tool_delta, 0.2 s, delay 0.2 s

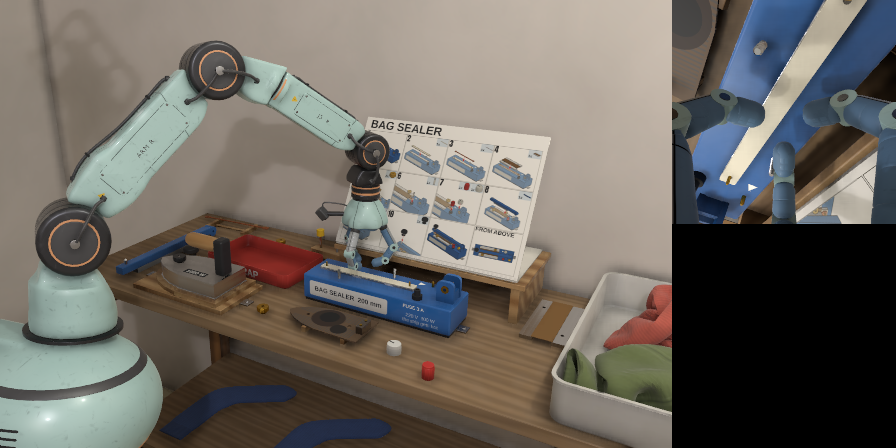R 55 582 1293, -2 100 -7, 52 7 85, 33, tips 0 -24 132, 21 12 133, -21 12 132. Base. Camera 665, 0 35 94, 100 1 0

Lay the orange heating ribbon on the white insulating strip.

R599515469493500501499t500500500i500500500m500500500 B500500500
